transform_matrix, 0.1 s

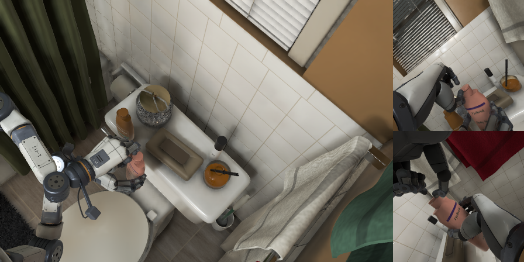R 499 -203 464, 94 -29 -18, -29 -96 4, 61, tips 18 10 124, 22 86 125, 5 87 125, -13 87 121, -27 82 109. L 499 -198 560, 65 -9 -75, -75 8 -66, 6, tips 18 -29 111, 18 -57 108, 7 -43 71, -10 -41 62, -22 -39 57. Camera 281 -468 1505, 38 19 -91, 68 -72 13
right matrix: 0.183 -0.291 0.939 0.499 -0.013 -0.956 -0.293 -0.203 0.983 0.041 -0.179 0.464; gripper: 0.061; thumb: 0.018 0.010 0.124; index: 0.022 0.086 0.125; middle: 0.005 0.087 0.125; ring: -0.013 0.087 0.121; little: -0.027 0.082 0.109
left matrix: -0.114 -0.748 0.654 0.499 -0.993 0.076 -0.086 -0.198 0.014 -0.659 -0.752 0.560; gripper: 0.006; thumb: 0.018 -0.029 0.111; index: 0.018 -0.057 0.108; middle: 0.007 -0.043 0.071; ring: -0.010 -0.041 0.062; little: -0.022 -0.039 0.057

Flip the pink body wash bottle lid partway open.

right matrix: 0.187 -0.291 0.938 0.498 -0.018 -0.956 -0.293 -0.203 0.982 0.038 -0.184 0.459; gripper: 0.046; thumb: 0.017 0.047 0.116; index: 0.020 0.066 0.123; middle: 0.004 0.074 0.123; ring: -0.013 0.080 0.122
left matrix: -0.113 -0.748 0.654 0.499 -0.993 0.075 -0.086 -0.197 0.016 -0.660 -0.751 0.565; gripper: 0.000; thumb: 0.018 -0.041 0.103; middle: 0.007 -0.043 0.073; ring: -0.010 -0.041 0.064; little: -0.022 -0.039 0.058
